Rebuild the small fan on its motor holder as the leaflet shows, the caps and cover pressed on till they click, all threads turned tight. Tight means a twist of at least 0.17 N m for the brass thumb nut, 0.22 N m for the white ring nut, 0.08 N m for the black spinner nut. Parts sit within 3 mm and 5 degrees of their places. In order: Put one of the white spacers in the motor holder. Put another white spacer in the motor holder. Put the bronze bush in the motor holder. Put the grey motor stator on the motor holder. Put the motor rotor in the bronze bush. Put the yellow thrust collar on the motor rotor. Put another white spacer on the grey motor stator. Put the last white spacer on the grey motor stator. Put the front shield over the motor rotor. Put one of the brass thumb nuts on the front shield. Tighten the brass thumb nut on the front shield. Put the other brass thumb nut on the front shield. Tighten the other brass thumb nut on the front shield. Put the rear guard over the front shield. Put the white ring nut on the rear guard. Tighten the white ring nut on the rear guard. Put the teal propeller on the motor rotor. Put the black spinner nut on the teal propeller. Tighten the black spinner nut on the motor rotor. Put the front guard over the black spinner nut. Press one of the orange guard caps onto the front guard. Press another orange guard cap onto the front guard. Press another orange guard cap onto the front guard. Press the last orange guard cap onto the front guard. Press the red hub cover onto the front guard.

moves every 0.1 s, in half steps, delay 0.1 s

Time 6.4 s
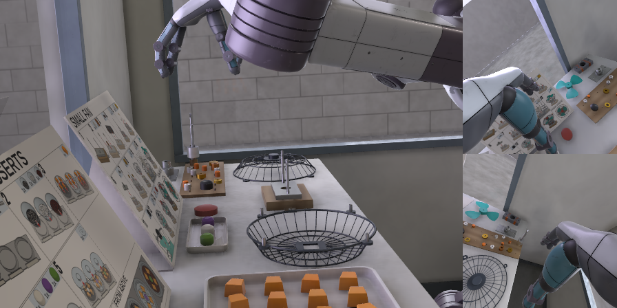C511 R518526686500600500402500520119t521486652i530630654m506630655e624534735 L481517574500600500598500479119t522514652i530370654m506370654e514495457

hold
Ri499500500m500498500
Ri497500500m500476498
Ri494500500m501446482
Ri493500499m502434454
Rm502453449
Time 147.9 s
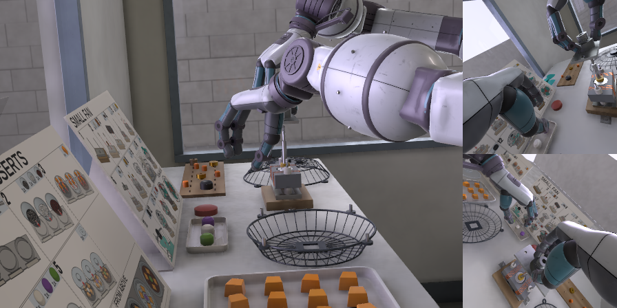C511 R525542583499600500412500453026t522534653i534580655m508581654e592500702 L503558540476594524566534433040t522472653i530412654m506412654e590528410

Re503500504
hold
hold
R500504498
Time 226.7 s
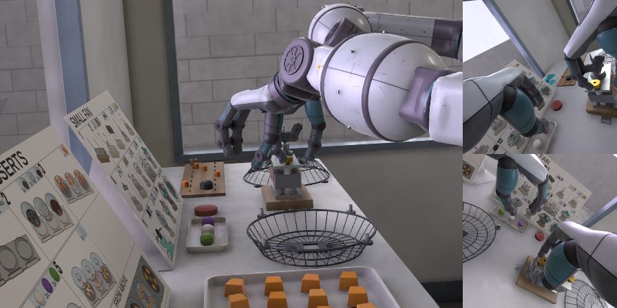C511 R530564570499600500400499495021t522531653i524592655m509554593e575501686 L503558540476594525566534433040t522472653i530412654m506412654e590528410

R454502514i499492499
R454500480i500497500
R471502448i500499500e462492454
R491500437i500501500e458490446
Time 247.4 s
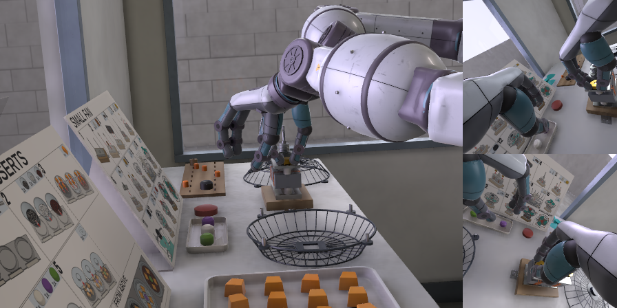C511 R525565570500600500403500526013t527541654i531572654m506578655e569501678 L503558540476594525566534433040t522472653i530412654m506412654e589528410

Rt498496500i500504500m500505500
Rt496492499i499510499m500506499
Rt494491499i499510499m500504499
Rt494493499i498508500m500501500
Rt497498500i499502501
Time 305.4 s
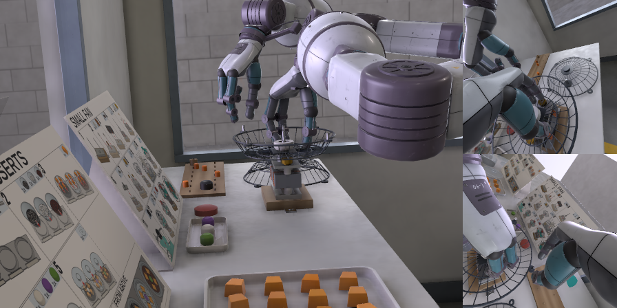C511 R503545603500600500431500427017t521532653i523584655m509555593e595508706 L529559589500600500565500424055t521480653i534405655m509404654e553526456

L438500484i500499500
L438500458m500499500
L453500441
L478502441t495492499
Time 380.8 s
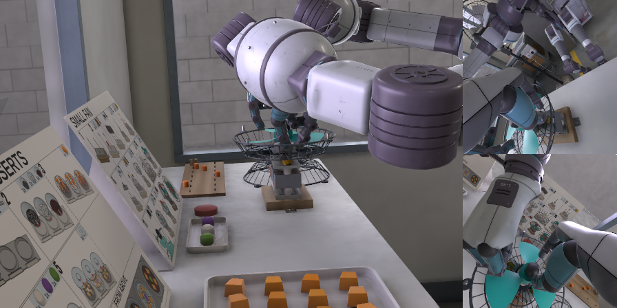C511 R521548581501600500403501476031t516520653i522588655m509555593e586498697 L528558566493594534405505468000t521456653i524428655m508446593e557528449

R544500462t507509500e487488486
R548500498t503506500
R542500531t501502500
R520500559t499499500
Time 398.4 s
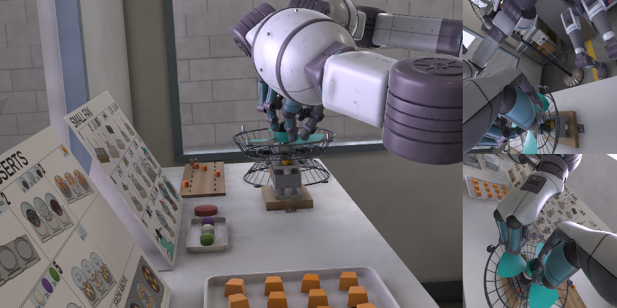C511 R525548583500600500426500433015t521534653i523583655m509555593e594502704 L531554567486594531415505448000t521456653i524428655m508446593e561526442

Rt500503499i500495499
Rt501512497i502486497m500500497
Rt502519494i504477493m500499496
Rt502522493i504477492m500500496
Rt502523493i503477492m500500496
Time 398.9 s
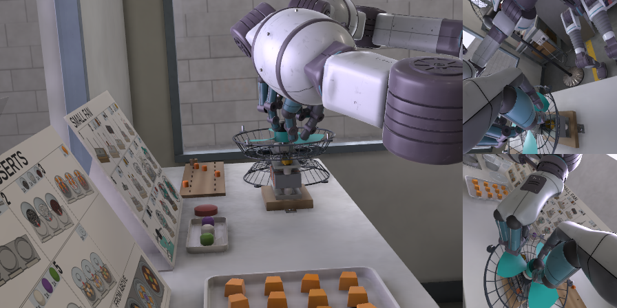C511 R525548583500600500426500433012t521536653i524581655m509554589e594503704 L531554567486594531415505448000t521456653i524428655m508446593e561526442

Ri503477493m500500496
Rm500500496
Rm500500496
hold
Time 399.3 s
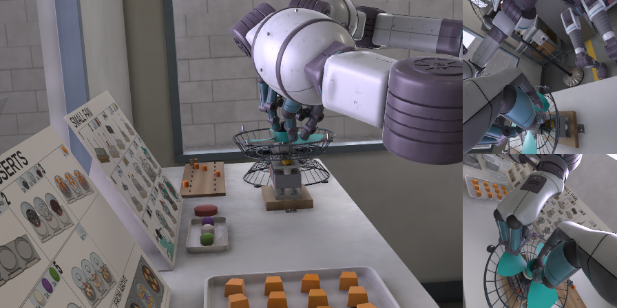C511 R525548583500600500426500433012t521536653i523581655m509555584e594503704 L531554567486594531415505448000t521456653i524428655m508446593e561526442

Rm500500496
hold
hold
Rm500501498
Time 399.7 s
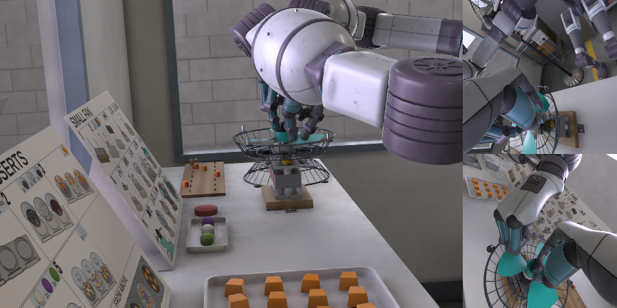C511 R525548583500600500426500433012t521536653i523581655m509555580e594503705 L531554567486594531415505448000t521456653i524428655m508446593e561526442

hold
hold
R500498500502514500500
R500498500502528500500 L500502500
R502498500500536500500e494480491
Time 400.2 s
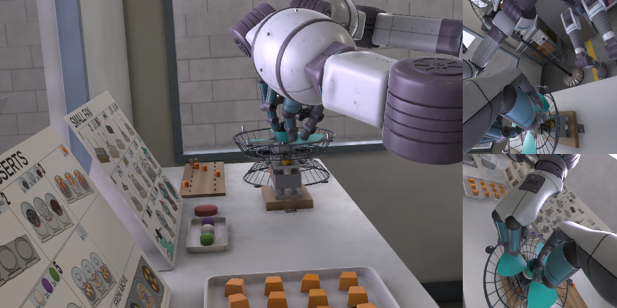C511 R525548583500600500420500440012t521536653i523581655m509556579e593502704 L531554567486594531415505448000t521456653i524428655m508446593e561526442

R502498500500536500500
R502498500500536502500 L502502500
R500498500502536502500 Li499499501
R500498500502536500500 L500504500
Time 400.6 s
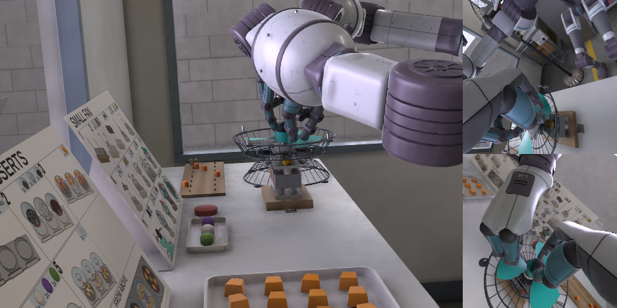C511 R525548583500600500408500462012t520536653i523581655m509556579e591499702 L531554567486594531415505448000t521456653i524430654m508446593e561526442

R500498500502536500500 L500504500
R500500502500536500500t506523494e482480479 L500506502
R500500502500536500500 Li499497501
R500500502502536500500 L500508502i499496501
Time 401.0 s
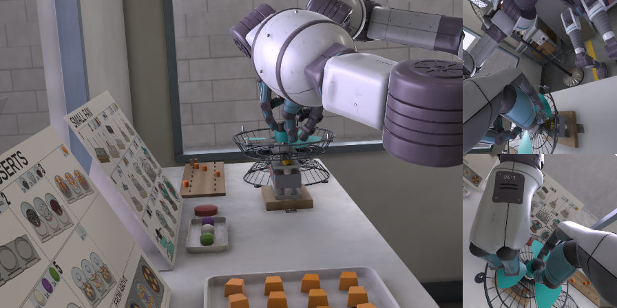C511 R525548583500600499401500485012t518536653i523580655m509556579e588496698 L531554567486594532415505448000t521456653i525431654m508446593e561526442

R500500500502536500500 Li499495501
R500500498502536500500
R500500498502538500500t509522493i503478493 L500510502i499493502
R500500498502538502500e472478466
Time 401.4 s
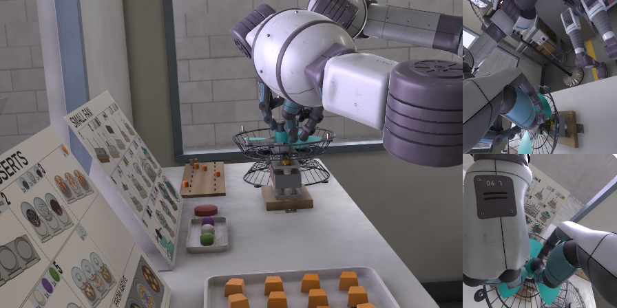C511 R525548583500600500401500510011t516537653i524580655m509556579e583494693 L531554567486594531415505448000t521456653i525431654m508446593e561526442

R500500498502534502500 L500510502i499493502
R500500498502522500500t512522493i503479493 Li499492502
R500500500 Li498491502
hold
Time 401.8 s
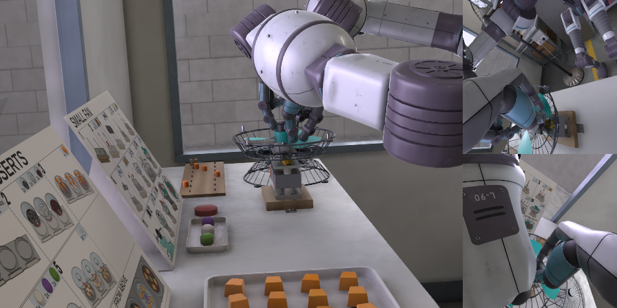C511 R525549583500600500403500526010t515537652i524579654m509556579e580492689 L531554566486594532415505448000t521456653i525431654m508446593e561527442

R500500500500502500500t514522493i502480493
Li498490502
hold
Rt508511498i501490498
Rt500501500i501500500 Li498490502
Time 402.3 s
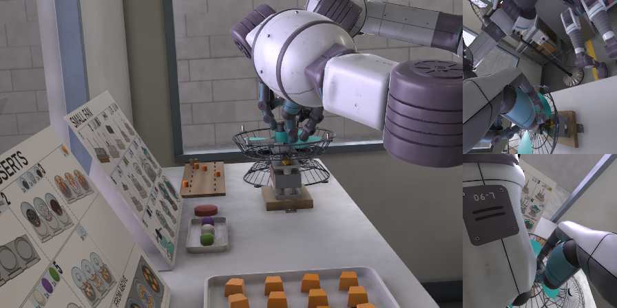C511 R525549583500600500403500526011t515536652i524579654m509556579e580492689 L531554566486594532415505448000t521456653i524430654m508446593e561527442

Rt500499500i500501500 Li498490502
R500500500 Li498491502
Rt501499500i500500499
Rt501499500 Li499496501
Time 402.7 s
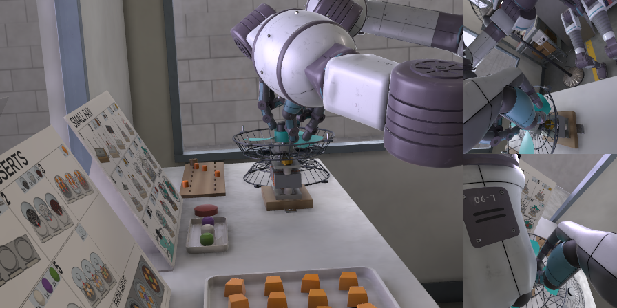C511 R525548583500600500403500526014t515535652i524582655m509556579e580491689 L532554566486594532415505448001t521456653i523423656m508446593e561527442

Rt502495500i500503500m500500501 Li500498501
Rt504493500i499505500m500499506 Li500500501
Rt504495501i498506500m500498509 Li500501500
Rt504498501i499502500m500498509 Li500502499
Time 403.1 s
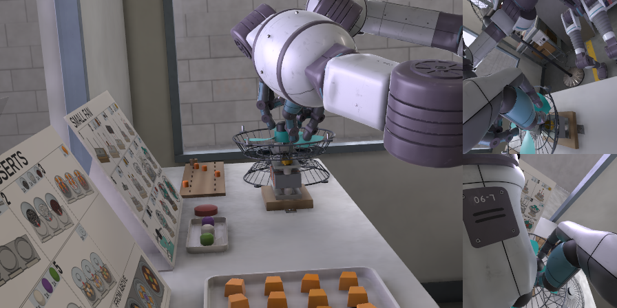C511 R525548583500600500404500526022t518529652i523587654m509554584e580491689 L532554567486594532415505448001t521456653i523424657m508446593e561527442

Rm500500507 Li500502499
Rm500501505 Li500503499
Rm500500503
Rm499500502 Li500503499
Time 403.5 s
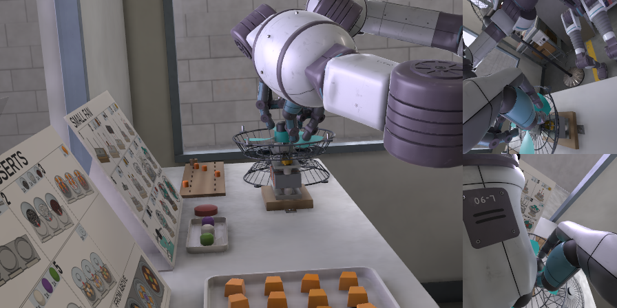C511 R525548583500600500404500526022t520528653i523587654m509554592e580491689 L532554567486594532415505448000t521456653i524426655m508446593e561527442

Rt501500500
Li500503500
Li500502500
R498502500
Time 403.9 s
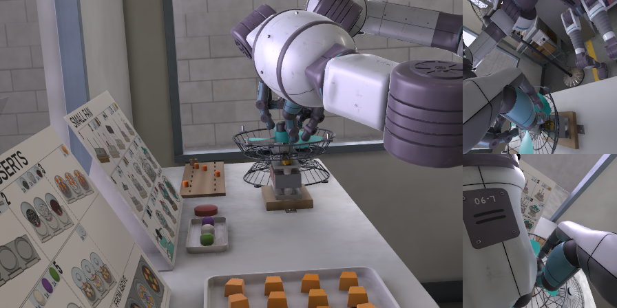C511 R525548583500600500404500526022t521528653i523587654m508554593e580491689 L532554567486594532415505448000t521456653i524428655m508446593e561527442

hold
hold
R498502498 L494494499498506500500
L489482498498512500500
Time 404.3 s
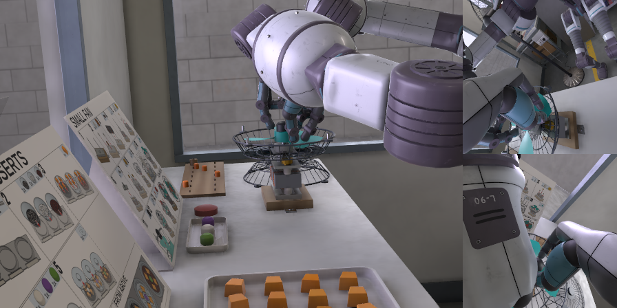C511 R525548583500600500404500526022t521528653i523587654m508554593e580491689 L532554567486594532415505448000t521456653i524429655m508446593e561527442

R498502500 L477480498498528500500e478486536
L466490494498546500500i500499500e469488556
L458500493498558500500e462490574
L456504493498562500500e461494582
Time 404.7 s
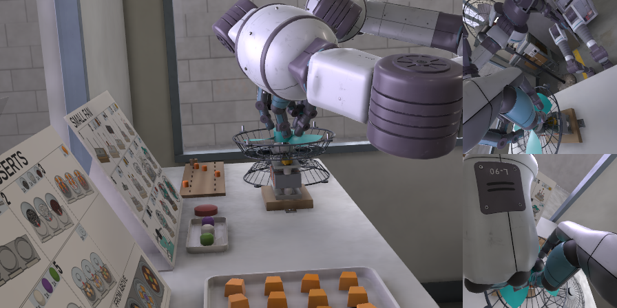C511 R525548583500600500404500526022t521528653i523587654m508554593e579491688 L526551565496594534403505474000t521456653i524429655m508446593e555525452

L458506493498560500500e465492579
L464508494498552500500
L478520502498534500500
L491528508498516500500e492494524
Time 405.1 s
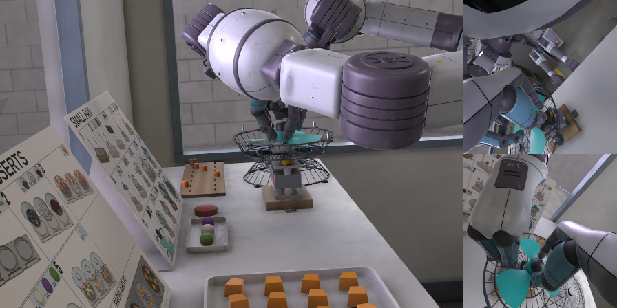C511 R525549583500600500404500526022t521528653i523587654m508554593e579492688 L520553564508594534401505509000t521456653i524429655m508446593e549525465

L503528508498500502500e500486498
L511518504498488502500e506482479
L516510501498478500500e511494470
L518504499500474500500e514496463
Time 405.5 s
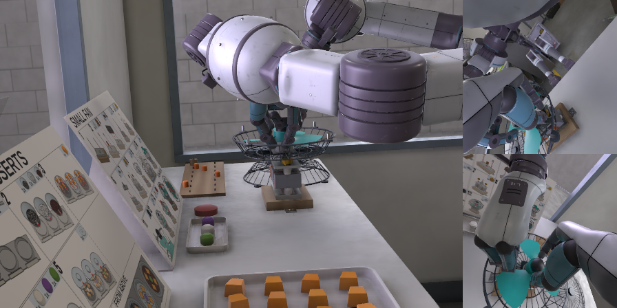C511 R525549583500600500404500526022t521528653i523587654m508554593e579492688 L521558566506594533400505503000t521456653i524429655m508446593e550523463

L518502499500472500500
L520500499500472500500
L520500499502472500500e518520460
L518500499502472500500e519522460
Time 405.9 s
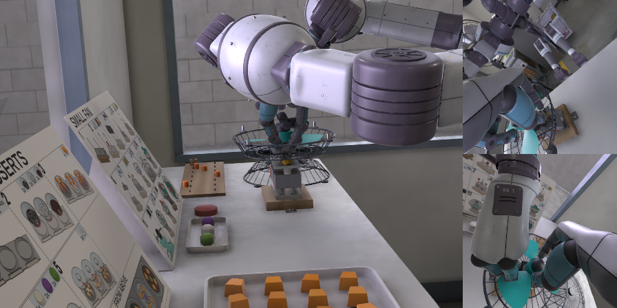C511 R525549583500600500404500526022t521528653i523587654m508554593e579491688 L524558566500594533401504486000t521456653i524429655m508446593e553523457

L518500499502472500500e518516464
L516498499502476500500e518504464
L512500498502484500500
hold
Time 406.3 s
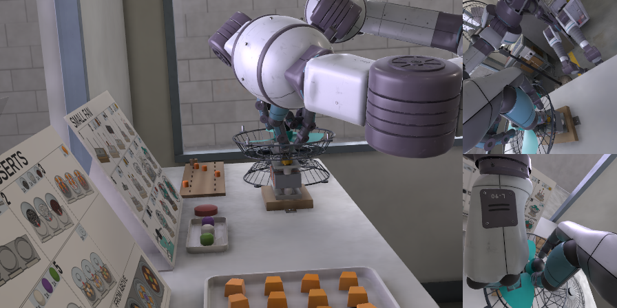C511 R525549583500600500404500526022t521528653i523587654m508554593e579492688 L528558565493594533405504468000t521456653i524429655m508446593e557525449

hold
hold
L495488495502508500500
L492474489500514500500
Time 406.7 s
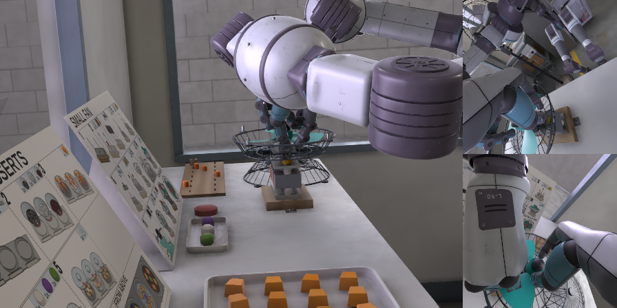C511 R525549583500600500404500526022t521528653i523587654m508554593e579492688 L528557565493594533405505468000t521456653i524429655m508446593e557525448

L491460485500514500500
L495458485
L500470490500504500500
hold
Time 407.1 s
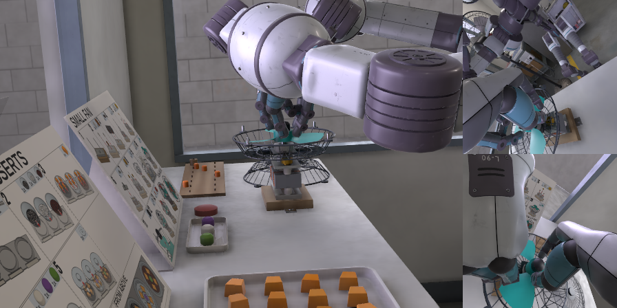C511 R525549583500600500404500526022t521528653i523587654m508554593e579492688 L526549562496594534403505475000t521456653i524429655m508446593e556523449

hold
hold
hold
R500486500
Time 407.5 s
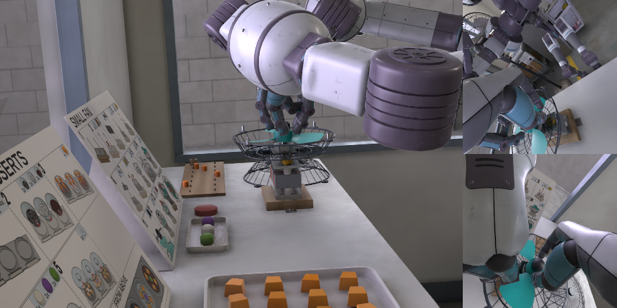C511 R525549583500600500404500526022t521528653i523587654m508554593e579492688 L527549563496594534403505476000t521456653i524429655m508446593e556523450

R500472500
R500466500
R500474500
R500484498
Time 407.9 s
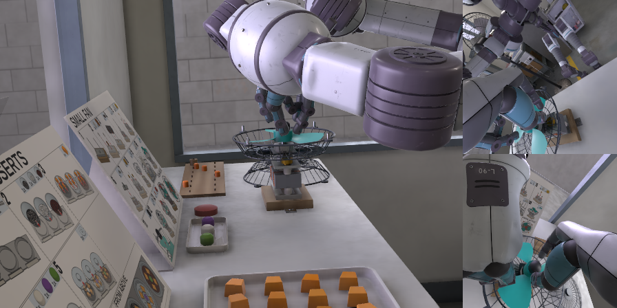C511 R525543583500600500404500527022t521528653i523587654m508554593e580490688 L527549562496594534403505476000t521456653i524429655m508446593e556523450

hold
hold
hold
Rt500499501i499502501
Rt500490502i499512502
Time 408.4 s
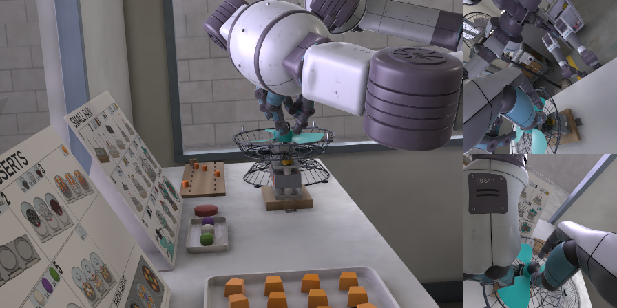C511 R525542583500600500404500526023t521528653i523588655m508554593e580489688 L527549562496594534403505476000t521456653i524429655m508446593e556523450

Rt500476502i499525502
Rt500469500i499535498
Rt501470497i500525497
Rt500480496i500516496
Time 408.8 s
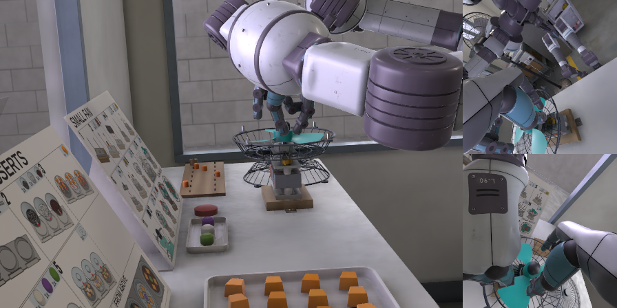C511 R525543583500600500404500526072t521496655i521623655m508554593e580489688 L527549562496594534403505476000t521456653i524429655m508446593e556523450

hold
Rt500496499
hold
R500496512500496500500t500507501i500497501 L497490496500494498500e503488493
R501488530500488500500t500511502i500494502 L492470491499482496500e507480485
